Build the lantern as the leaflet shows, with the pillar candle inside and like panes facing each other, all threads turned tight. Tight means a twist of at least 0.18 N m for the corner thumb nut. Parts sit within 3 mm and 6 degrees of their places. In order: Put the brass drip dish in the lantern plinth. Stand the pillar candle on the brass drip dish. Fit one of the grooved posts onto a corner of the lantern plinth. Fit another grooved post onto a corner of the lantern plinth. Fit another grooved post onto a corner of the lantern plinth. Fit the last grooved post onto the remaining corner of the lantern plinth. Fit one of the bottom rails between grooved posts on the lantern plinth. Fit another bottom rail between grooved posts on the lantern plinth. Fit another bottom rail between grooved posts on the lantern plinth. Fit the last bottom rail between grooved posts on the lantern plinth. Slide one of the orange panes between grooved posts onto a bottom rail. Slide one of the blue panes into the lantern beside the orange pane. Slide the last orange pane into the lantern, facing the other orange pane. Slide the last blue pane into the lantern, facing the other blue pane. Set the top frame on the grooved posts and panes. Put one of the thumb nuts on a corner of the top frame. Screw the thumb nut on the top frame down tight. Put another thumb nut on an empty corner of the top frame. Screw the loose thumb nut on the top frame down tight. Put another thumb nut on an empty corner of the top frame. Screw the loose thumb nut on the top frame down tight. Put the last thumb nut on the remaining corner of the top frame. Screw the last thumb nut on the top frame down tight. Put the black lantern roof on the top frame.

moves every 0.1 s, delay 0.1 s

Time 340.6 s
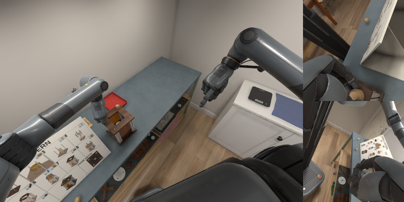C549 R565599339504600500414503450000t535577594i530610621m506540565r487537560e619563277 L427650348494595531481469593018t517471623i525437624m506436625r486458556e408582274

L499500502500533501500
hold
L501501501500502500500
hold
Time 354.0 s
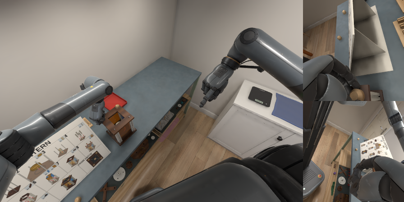C549 R565599339504600500414503450000t535577594i530610621m506540565r487537560e619563277 L427651348505595530517470594020t516472623i525434625m506436624r487458556e408580275

L501500500501452500500t501502500i500497500m500497500
L503499501500444500500t500504500i500496500m500496500
L503500501500443499500t500503500m500497500
L503500501500443500500
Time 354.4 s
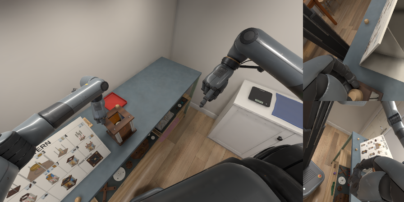C549 R565599339504600500414503450000t535577594i530610621m506540565r487537560e619563277 L427651348487595528461469587026t517474623i525431625m506432624r487458556e409581274

L503500501500443500500i500499500r500501503e489508486
L502499501501443500500t500501500m500499500r500501505
L500499502501443500500r500500507
L500500502500443500500r500501506
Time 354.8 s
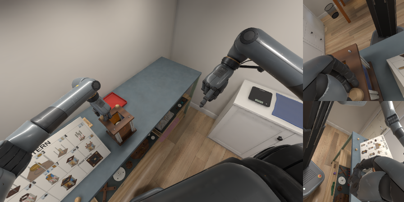C549 R565599339504600500414503450000t535577594i530610621m506540565r487537560e619563276 L427650348469595505406468515030t516476623i526429625m506430624r487459560e403587267

L500500502500443500500r500501505
L500500503501443500500
L499500503501443500500r500500502
L499500502501443500500
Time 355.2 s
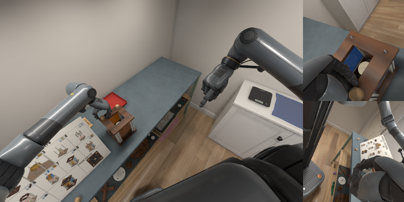C549 R565599339504600500414503450000t535577594i530610621m506540565r487537560e619563277 L428650348476595479428468438030t516476623i526429625m506430624r487460566e401593258

L498500501501443500500
L498500501500444500500
L498500501500443501500
L498500501500443501500
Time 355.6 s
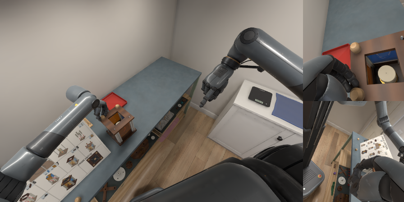C549 R565599339504600500414503450000t535577594i530610621m506540565r487537560e619563277 L428651349498595469490469406030t516476623i526429625m506430624r487460566e403598254

L499500500500443501500
L499500499500443501500
L499500498500447501500e523509508
L499501498499467501500
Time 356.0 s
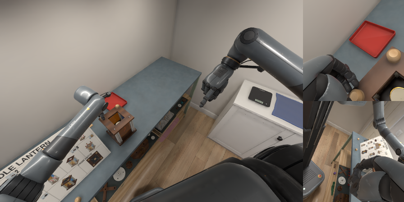C549 R565599339504600500414503450000t535577594i530610621m506540565r487537560e619563277 L428650349524595481573469439030t516476623i526429625m506430624r487460566e414606255

hold
hold
hold
L500500499500501500500t500496500i499506499m500505500
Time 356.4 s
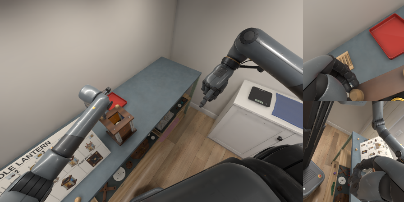C549 R565599339504600500414503450000t535577594i530610621m506540565r487537560e619563276 L428651349527595485583469454030t516476623i526429625m506430624r487460566e415606256

L500500499500502500500m500510500
L500500500500504500500t500496500i499506500m500505500
L501500500500510500500t500497500i500504500m500505500
L502500500500529500500t500497500i500504500m500499499
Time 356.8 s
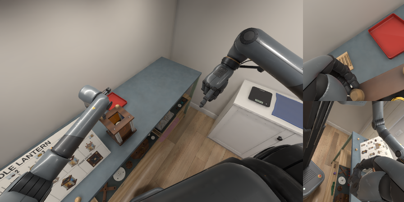C549 R565599339504600500414503450000t535577594i530610621m506540565r487537560e619563277 L428651349526595483581469450021t517472623i525435625m506435625r487460566e414606256

L502501501500547500500t500497500i500501500m500499500
L503501501500555500500t500499500i500501500m500502500
L503501499500557500500t501496499i500503499m500504499r500500499e477484497
L503500499500558499500t501492498i499506498m500506498r500500497
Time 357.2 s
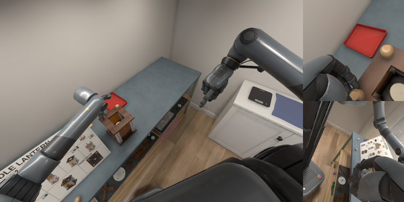C549 R565599339504600500414503450000t535577594i530610621m506540565r487537560e619563277 L428651349509595470529469410020t517471624i525435625m506435625r487460566e405601254

L503500498500558499500t501491498i499507498m500506498
L503500497500557499500m500506498r500500497
L502500496500557499500t500492498r500500497
L501500496500557499500
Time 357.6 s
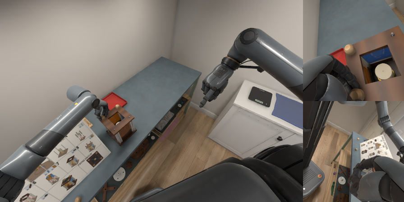C549 R565599339504600500414503450000t535577594i530610621m506540565r487537560e620563276 L428651348486595472458469415018t517470623i525436625m506436625r487460563e401595256

L500500496499557500500r500500497
L500500496499557500500
L499500496499557500500r500500497
L498501496499557500500
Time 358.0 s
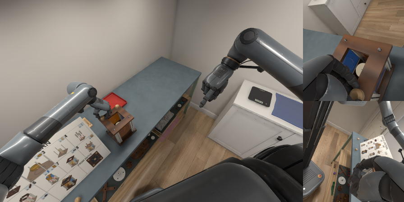C549 R565599339504600500414503450000t535577594i530610621m506540565r487537560e619563276 L428651348469595496406469487018t517470623i525436625m506436625r487460560e403587266

L497500496500557500500
L496500497500557500500r500499499
L496500498499557500500
L496500499499557500500
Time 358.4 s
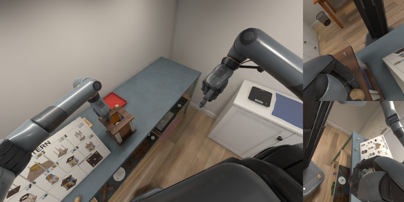C549 R565599339504600500414503450000t535577594i530610621m506540565r487537560e619563276 L427651348477595521430469564018t517470623i525436625m506436625r487459558e407582273

L495500500500557500500r500499499
L495500501500557501500
L496500501500553501500
L497500501500533500500
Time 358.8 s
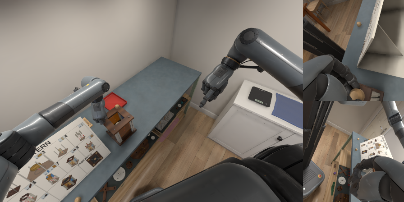C549 R565599339504600500414503450000t535577594i530610621m506540565r487537560e619563277 L427651348501595531503469595018t518470623i525436625m506436625r487458557e408579275

Lt498494498i500505499m500505498r500499499
L499500501t498492498i500506499
L499500500500500500500r500499500
hold
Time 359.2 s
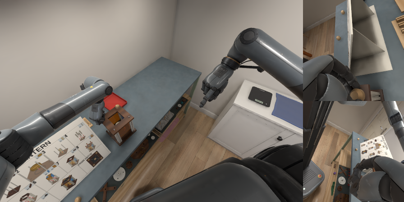C549 R565599339504600500414503450000t535577594i530610621m506540565r487537560e619563277 L427651348508595529521470593018t518471623i525436625m506437625r486457556e407579275

hold
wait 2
R491510500500501500500 L499501501t498492498i500505498
R482521499500502501500 L499501502501499501500t499496499i500502499m500502499
R472533499499507502500 L499501502501497501500t500501500i500499500m500499500
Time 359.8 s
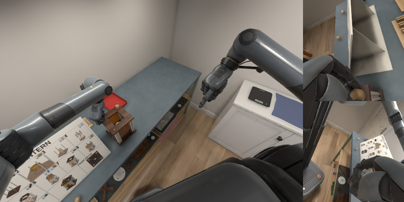C549 R563601339503600500413503450000t535577594i530610621m506540565r487537560e619564277 L427651348507595530521470593018t517471623i525436625m506437625r486457557e407579275

R463544499498512504500 L499501502500492500500m500499500
R459549500498514505500 L500500501500478500500t500502500i500498500m500498500
R457550499499515506500e494523499 L501500501500463500500t500503500i500498500m500498500
R457550498500516506500 L502500500500457500500t500504500i500496500m500496500
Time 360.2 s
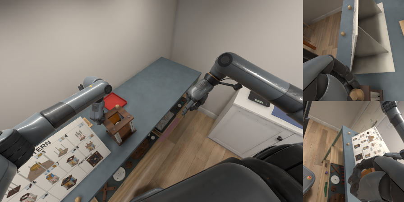C549 R549619339499600497407497464000t535577594i530610621m506540565r487537560e617571278 L426651348501595531505469595021t517472623i525435625m506435625r486457557e408580275

R458551497500516506500 L503499500500456500500t500504500i501494500m500494500r500502504
R458550497500516507500 L503499500500455500500r500503506
R458550498501516507500 L502499500500456500500i500498499m500498499r500502507
R458551498501516506500 L501500500500456499500r500500506e491506490
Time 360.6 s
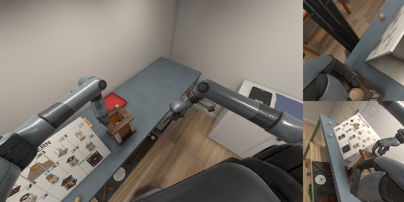C549 R527644338487599497401487490000t535577594i530610621m506540565r487537560e611587277 L427651348479595523438469572032t517476623i526428625m506428625r487459561e408584273

R458551497502516506500 L501500501500456499500i500501500m500501500r500500504
R457551497502516506500 L500501501499456496500r500500503
R457551497502515506500 L499501501499456493500
R458551496503515506500 L499501501500457491500
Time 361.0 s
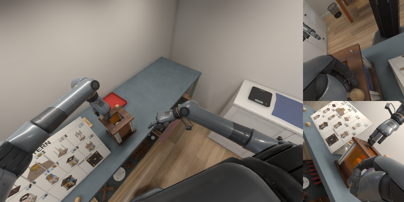C549 R508666337479598501403479513000t535577594i530610621m506540565r487537560e599604273 L427651348473596505405473517031t517477623i526429625m506429625r487460566e404587267

R459550496503516506500 L498501501501457490500
R462545496503514505500 L498501500503457489500
R467539496503511503500 L497501499504457489500
R476528498502506502500 L498502498506457490500
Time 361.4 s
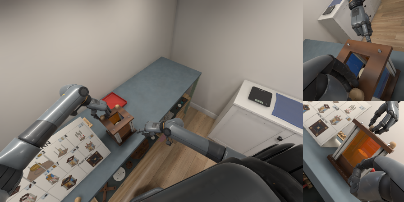C549 R492684336472596508409471530000t535577594i530610621m506540565r487537560e586615267 L427651348487599495409486461031t517477623i526429625m506429625r487459567e400593257

R485519499 L499502499507460492500
R494510500501501500500 L500500500505476496500
L502500500502492499500
R501501500
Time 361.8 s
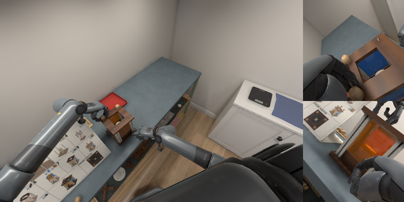C549 R485693336471595512412469535000t535577594i530610621m506540565r487537560e578620266 L427652348500600500441500419031t517477623i526429625m506429625r487459567e398602243

L501501500
hold
hold
L499500499
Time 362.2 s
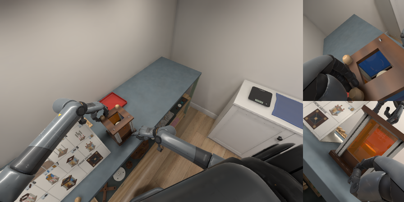C549 R485693336471595512412469535000t535577594i530610621m506540565r487537560e577620265 L428652348500600500442500419031t517477623i526429625m506429625r487459567e398602242

L499501499
hold
hold
hold
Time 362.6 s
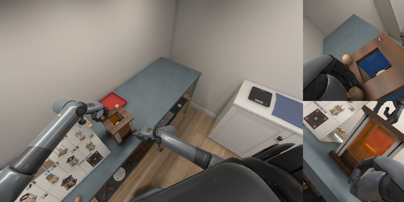C549 R485693336471595512412469535000t535577594i530610621m506540565r487537560e577620265 L427652348500600500441500419031t517477623i526429625m506429625r487459567e398602242

R495503504
R491507507500501500500
R490508508
R491507507
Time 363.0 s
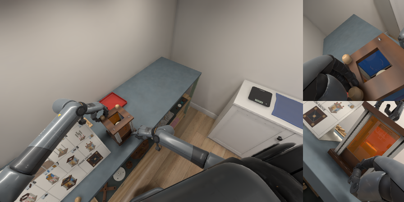C549 R482695338471595512412469535000t535577594i530610621m506540565r487537560e575620267 L427652348500600500441500419031t517477623i526429625m506429625r487459567e398602242

hold
R499501500
hold
hold
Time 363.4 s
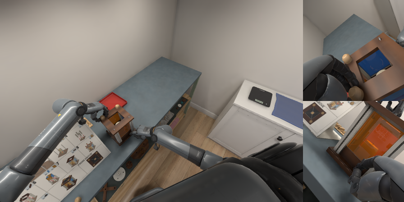C549 R481697339471595512412469535000t535577594i530610621m506540565r487537560e572621269 L427652348500600500441500419031t517477623i526429625m506429625r487459567e398602242

hold
R499502500
R500505500
R500506500
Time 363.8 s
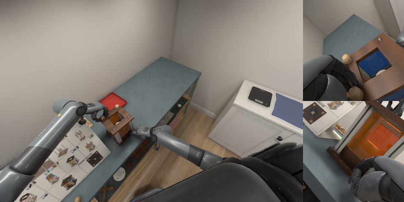C549 R480698339471595512412469536000t535577594i530610620m506540565r487537560e572621270 L427652348500600500441500419031t517477623i526429625m506429625r487459567e398602242

R501506501
R501506500
R500506500i500498501
Ri500497501
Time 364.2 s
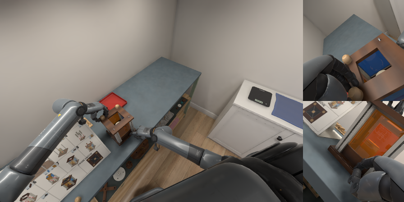C549 R480699340470595512412467535000t535577594i530613619m506540565r487537560e572621271 L427652348500600500441500419031t517477623i526429625m506429625r487459567e398602243

R500506500i500496502
Ri499495502
R501506500
Ri499494502
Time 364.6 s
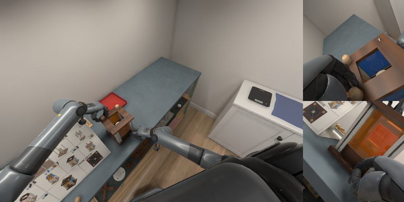C549 R480699340469594513413467535000t535577594i530613619m506540565r487537560e572620272 L427652348500600500441500419031t517477623i526429625m506429625r487459567e398602243

Ri499493503
hold
Ri499492503
Ri499492503 L500500501t500498500i500503500m500503500
R500507500i499492503 Lt500492500i499509500m500509500
Ri499491503 L501499501t500497500i500503500m500502500
R501507500 Lt501484496i499508498m500507497r500500498
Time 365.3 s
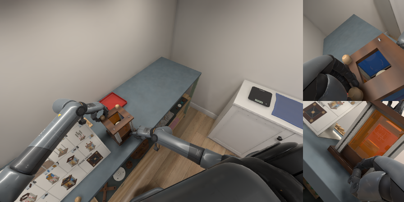C549 R480699340469594513413466535000t535577594i530612620m506540565r487537560e572620272 L427652348500600500441500419026t517475623i525432625m506432625r487459567e398602243

Lt503473490i499513495m500513494r500500497
R501508500499500497500i499491503 Lt504463482i498519492m500518491
L499500502500501500500t504466483r500500497
R502508500 L500500502500508500500t505465483i498519493m500520491r500500497
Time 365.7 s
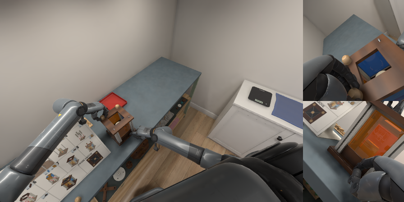C549 R480699340468594513413466535000t535577594i530611620m506540565r487537560e572620272 L428652348500600500441500419016t517468622i525436624m506435624r487459564e398602243

Ri499491503 L500500502500515500500
L500500502500519500500r500500497
Ri499490504 L500500501500520500500t503465483m500519491
L501500500500519500500
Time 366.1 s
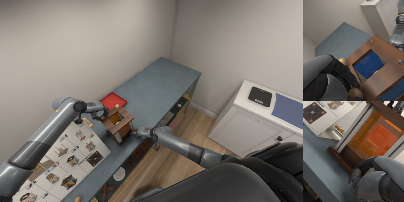C549 R480699340468594513413466535000t535577594i530611620m506540565r487537560e573620272 L427652348500600501427500431015t519468622i525436624m506436624r487459561e398599246

L501500500499519499500i498520493r500499497
L501501500499520499500
L500501501499520500500
L501501501499520500500
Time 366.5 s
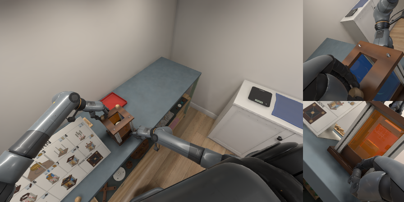C549 R480699340468594513413466535000t535577594i530611621m506540565r487537560e573620273 L427652348500600501409501459015t520467622i525436624m506436624r487458557e399595255

L501501500499518500500t500466483r500499499
L501501500499511500500
hold
Ri499490503 Lt498466483m500517492
